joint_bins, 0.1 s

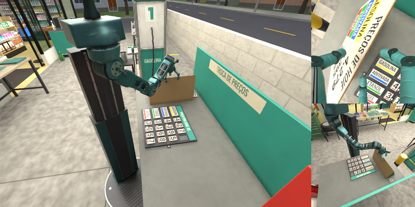R joints -104 41 81 27 -74 134, -109 585 247, -5 33 -94, 85 -49 -22, 84, tips 0 -50 152, 43 25 153, -43 25 153. Torso joints 811. Base. Camera 674 -217 819, -63 50 -60, 63 77 -2

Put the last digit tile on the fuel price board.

128 128 122 129 134 125 144 128 128 128 128 128 128 128 128 128 128 128 128 128
